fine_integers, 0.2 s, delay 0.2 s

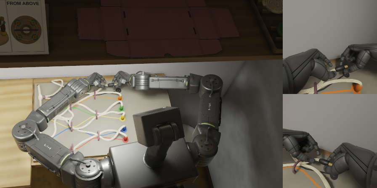R 576 -16 52, 6 54 -84, 99 -11 0, 6, tips 12 24 104, 13 50 105, 6 36 57, -8 34 51, -18 34 46. L 580 29 60, -10 -72 -69, -99 13 0, 7, tips 13 -25 104, 13 -53 105, 5 -37 62, -8 -33 55, -18 -33 50. Base. Camera -323 307 1385, 50 -27 -82, -28 -95 14
57605,-1596,5227,-20079,-17926,-5938,615,1200,2418,10403,1326,4956,10463,570,3631,5705,-798,3447,5072,-1795,3401,4575,58022,2916,5954,16102,-18417,6884,736,1287,-2495,10439,1307,-5333,10532,541,-3650,6226,-815,-3346,5543,-1816,-3298,4988,0,0,0

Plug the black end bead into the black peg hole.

57608,-1598,5232,-20082,-17928,-5934,0,1240,2765,10323,1335,4647,10370,561,3636,5787,-800,3453,5058,-1781,3408,4577,57870,2368,5077,16105,-18410,6881,730,1295,-2505,10439,1293,-5373,10538,458,-3639,6226,-894,-3346,5551,-1816,-3278,5048,-1,0,0
